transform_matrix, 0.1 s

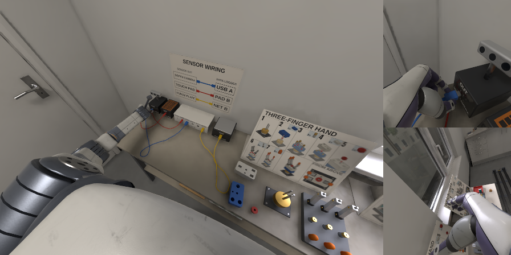R 430 -340 552, 86 -6 -50, -12 -99 -9, 96, tips 15 -12 123, 21 106 124, 4 106 125, -13 107 122, -28 104 102. L 614 598 48, 63 -4 -77, -12 -99 -5, 5, tips 17 -33 124, 15 -61 125, 7 -46 62, -10 -44 55, -22 -42 50. Base. Head 25 50. Camera 119 33 686, 58 27 -77, 43 -90 0
right matrix: 0.489 -0.118 0.864 0.430 -0.140 -0.989 -0.056 -0.340 0.861 -0.093 -0.500 0.552; gripper: 0.096; thumb: 0.015 -0.012 0.123; index: 0.021 0.106 0.124; middle: 0.004 0.106 0.125; ring: -0.013 0.107 0.122; little: -0.028 0.104 0.102
left matrix: 0.763 -0.124 0.634 0.614 -0.127 -0.991 -0.040 0.598 0.633 -0.050 -0.772 0.048; gripper: 0.005; thumb: 0.017 -0.033 0.124; index: 0.015 -0.061 0.125; middle: 0.007 -0.046 0.062; ring: -0.010 -0.044 0.055; little: -0.022 -0.042 0.050
base: 0.000 0.000 0.000
head: 0.440 0.881

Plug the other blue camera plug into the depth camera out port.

left matrix: 0.762 -0.133 0.633 0.618 -0.134 -0.990 -0.046 0.598 0.633 -0.050 -0.772 0.048; gripper: 0.000; thumb: 0.017 -0.051 0.118; index: 0.019 -0.042 0.118; middle: 0.006 -0.046 0.062; ring: -0.010 -0.044 0.056
